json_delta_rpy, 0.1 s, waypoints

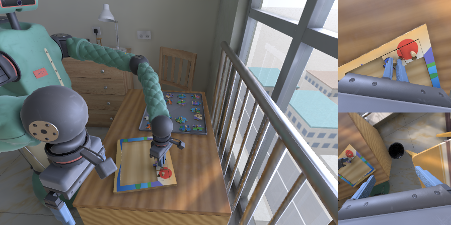R 828 -595 325, 0 0 -100, 0 -100 0, 110. L 882 -233 37, 0 0 -100, -25 -97 0, 10. Base. Camera 1053 -780 702, -21 80 -56, 96 26 2

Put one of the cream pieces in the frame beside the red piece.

{"right": {"position": {"x": -0.1, "y": 0.2, "z": 0.1}, "rotation": {"roll": 0.0, "pitch": -0.1, "yaw": 0.0}}, "left": {"position": {"x": -0.2, "y": -0.1, "z": -7.6}, "rotation": {"roll": 0.2, "pitch": 0.1, "yaw": 0.4}, "grip": 0.00}, "base": {"forward": 0.4, "left": -0.2, "turn_left": 0.0}}
